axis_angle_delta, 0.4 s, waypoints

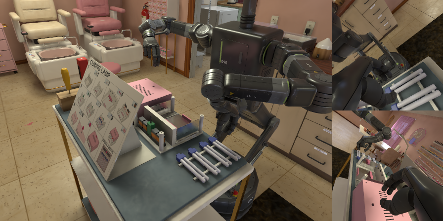R 373 -235 204, 19 37 -91, 41 81 42, 14, tips 15 32 125, 24 61 126, 6 61 125, -10 40 66, -21 40 59. L 412 240 92, 13 0 -99, 99 -3 13, 33, tips 15 -23 124, 24 -71 125, 6 -71 125, -10 -40 66, -22 -39 60. Base. Camera 979 609 577, -53 -66 -53, -79 62 2

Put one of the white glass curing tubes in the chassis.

right position: 0.0 0.0 0.0; thumb: 0.0 0.0 0.0; ring: 0.0 0.0 0.0; little: 0.0 0.0 0.0
left position: 0.2 2.6 -5.2; gripper: 3.3; thumb: 0.0 0.0 0.0; index: 0.0 0.0 0.0; middle: 0.0 0.0 0.0; ring: 0.0 0.1 0.0; little: 0.1 0.0 -0.1
base: 0.0 0.0 0.0
